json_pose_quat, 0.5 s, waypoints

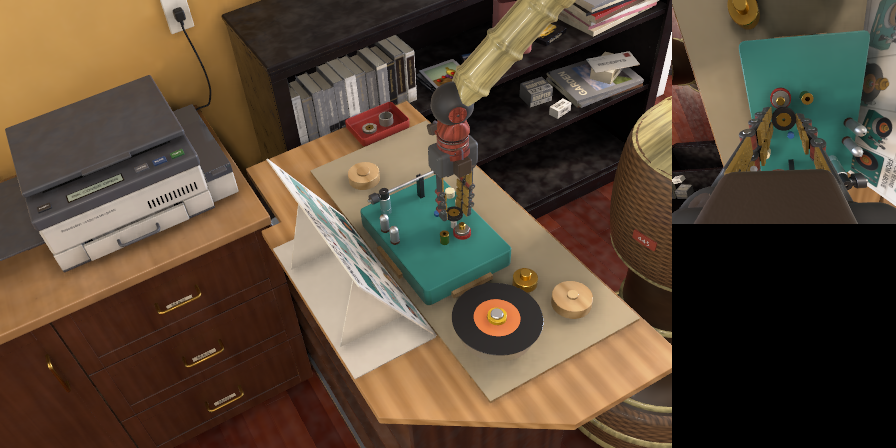R 549 -254 118, 1 0 -100, 98 -18 1, 38. Camera 1277 581 1207, -33 -63 -71, -81 57 -13
{"arm": {"position": [0.549, -0.254, 0.118], "rotation": [0.002, 0.767, 0.641, 0.004], "gripper": 0.038}}

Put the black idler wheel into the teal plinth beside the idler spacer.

{"arm": {"position": [0.550, -0.255, 0.117], "rotation": [0.004, 0.764, 0.645, 0.003], "gripper": 0.029}}
